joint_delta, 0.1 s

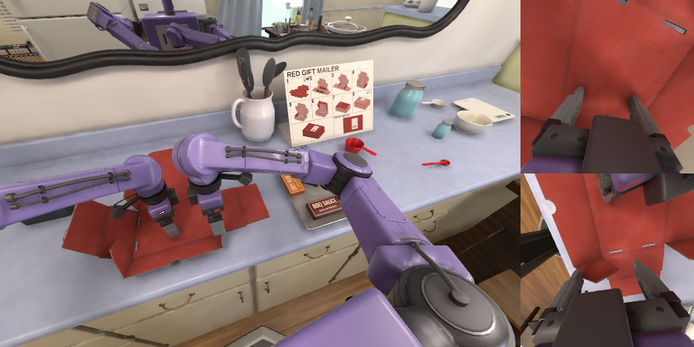R joints 78 27 110 107 -46 -135 44, 435 -46 90, 2 0 -100, 99 -11 2, 94. L joints 119 17 48 90 -38 -72 -12, 519 81 15, 0 0 -100, -100 -6 0, 83. Torso joints 748. Base. Camera 117 -33 551, 63 -29 -72, -42 -91 0

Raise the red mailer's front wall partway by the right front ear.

R489480522445475478467500 L481494493494487516497501 B500500500
